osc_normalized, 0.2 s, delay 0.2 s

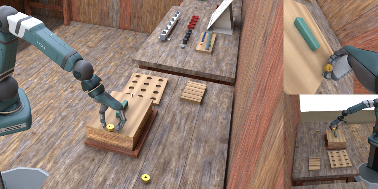R 390 -429 101, -13 -19 -97, 81 -59 0, 37, tips 15 20 124, 21 72 126, 4 73 126. Base. Camera 16 -1313 858, 41 73 -54, 89 -46 6

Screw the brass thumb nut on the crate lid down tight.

[0.000, 0.000, 0.000, 0.000, 0.000, 0.000, 0.27, 0.002, 0.023, -0.001, 0.000, -0.023, 0.000, 0.000, -0.018, -0.002, 0.000, 0.000, 0.000]
